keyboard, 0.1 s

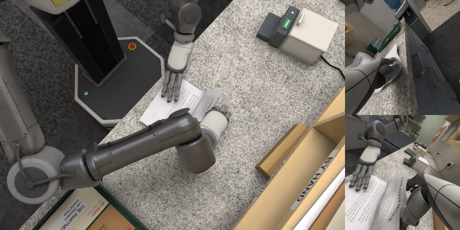R 93 849 167, -7 100 7, 66 0 76, 104, tips 9 -10 133, 25 113 134, 7 112 135, -11 113 131. L 18 973 380, 17 97 -15, 37 8 93, 37, tips 31 -107 98, 29 -157 102, 5 -165 111, -19 -157 105. Camera 953, -1 97 23, 100 1 0

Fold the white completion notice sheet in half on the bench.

L> r1 z7 thumb 0 1 1 middle -1 -1 -1
